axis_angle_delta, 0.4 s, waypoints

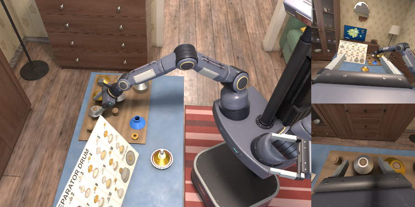R 724 -412 69, 70 -22 -68, -30 -95 0, 91. L 300 288 412, 77 -64 -7, -63 -77 8, 110. Base. Camera 816 534 1213, -25 -57 -78, -91 41 0

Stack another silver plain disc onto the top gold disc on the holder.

right position: 1.0 -0.2 -3.7; rotation: -0.22 -0.44 0.87 0.1
left position: 0.0 0.0 0.0
